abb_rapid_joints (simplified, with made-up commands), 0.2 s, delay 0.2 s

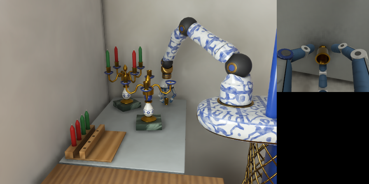R joints 39 55 -13 86 17 40 -47, 418 -391 832, 1 0 -100, 98 -21 1, 41, tips 0 -29 147, 25 14 147, -25 14 147. Torso joints 586. Base. Camera 258 1178 1395, 21 -93 -30, -98 -21 -3
MoveAbsJ [38.8,55.5,-13.1,86.3,17.3,39.8,-47.3], v10, fine, tool0;
g_MoveTo 40.9;
Set_thumb [0.0,-28.5,146.5];
Set_index [24.6,14.3,146.6];
Set_middle [-24.5,14.2,146.5];
Set_torso [586.4];
Set_base [0.0,0.0,0.0];

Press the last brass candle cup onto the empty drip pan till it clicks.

MoveAbsJ [38.8,55.4,-13.1,86.3,17.3,39.8,-47.3], v10, fine, tool0;
g_MoveTo 30.0;
Set_thumb [0.0,-22.5,146.5];
Set_index [19.1,10.9,146.7];
Set_middle [-20.5,12.2,146.5];
